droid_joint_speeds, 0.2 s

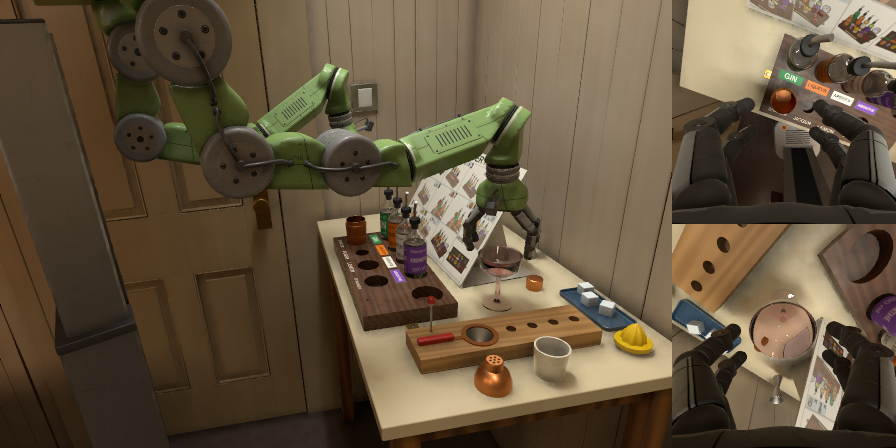R joints 12 14 54 33 43 -116 -90, 621 -286 141, 13 6 -99, -47 88 0, 95, tips 19 -56 147, 18 55 147, -18 55 147, -18 -56 147. L joints -11 -11 71 60 122 143 -139, 531 120 217, 17 -1 -99, -5 -100 0, 65, tips 18 40 147, 18 -41 147, -18 -40 147, -18 40 147. Torso joints 826. Base. Camera -66 -826 529, 46 81 -36, 85 -51 -7

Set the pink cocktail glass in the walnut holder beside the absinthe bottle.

[0.01, 0.05, -0.22, 0.00, -0.13, 0.25, -0.15, 0.25, 0.000, 0.015, 0.000, 0.000, -0.011, 0.000, 0.000, -0.011, 0.000, 0.000, 0.011, 0.000, 0.00, 0.00, 0.00, 0.00, 0.00, 0.00, 0.00, 0.49, 0.000, 0.000, 0.000, 0.000, 0.000, 0.000, 0.000, 0.000, 0.000, 0.000, 0.000, 0.000, 0.000, 0.000, 0.000, 0.00]
